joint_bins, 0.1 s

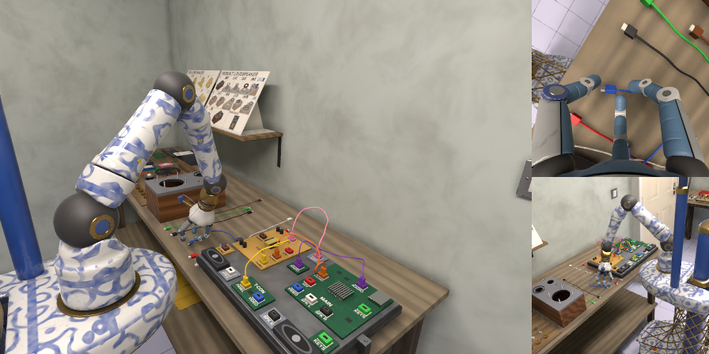R joints -20 39 5 118 50 31 -26, 389 268 32, -15 42 -90, 99 10 -12, 33, tips 0 -40 147, 19 11 147, -10 6 147. Torso joints 564. Base. Camera 17 -637 588, 57 75 -33, 80 -60 2

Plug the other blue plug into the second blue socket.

95 125 104 125 105 129 167 60 128 128 128 128 128 128 128 128 128 128 128 128 128
